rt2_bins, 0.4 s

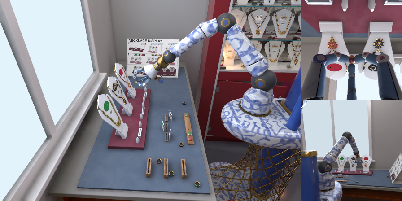R 715 -161 1035, 75 0 -66, 32 87 38, 15, tips 0 -16 133, 14 8 133, -13 8 133. Base. Camera 563 904 1602, 5 -83 -55, -100 -6 -1

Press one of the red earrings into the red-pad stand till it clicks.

0 183 92 150 128 86 129 254 128 128 128 128 128 128 128 128 128 128 128 128
